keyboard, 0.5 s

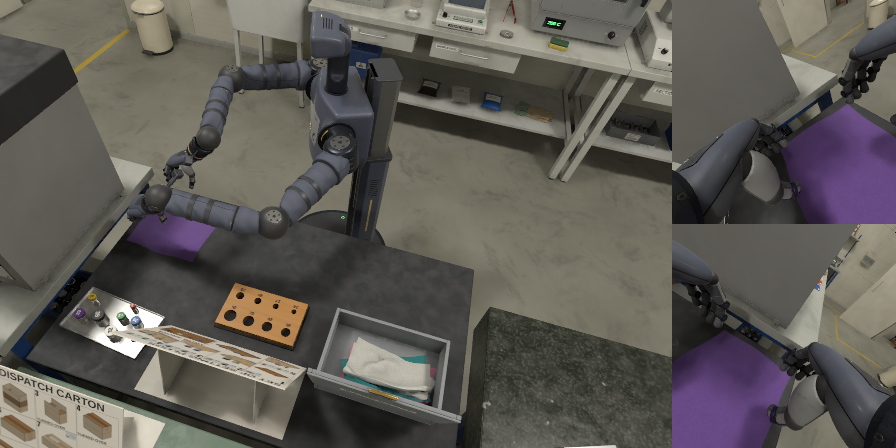R -457 1072 1031, -7 99 -14, -97 -4 24, 53, tips 15 12 124, 21 81 126, 4 81 125, -13 81 122, -28 83 109. L -509 1072 880, 2 99 16, 92 4 -40, 53, tips 15 -13 124, 21 -81 125, 4 -80 126, -13 -82 122, -28 -83 109. Base. Camera 2005, 5 77 63, 100 -6 0

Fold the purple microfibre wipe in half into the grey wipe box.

R> d3 f44 s1 i1 L> d1 f44 k1 e2
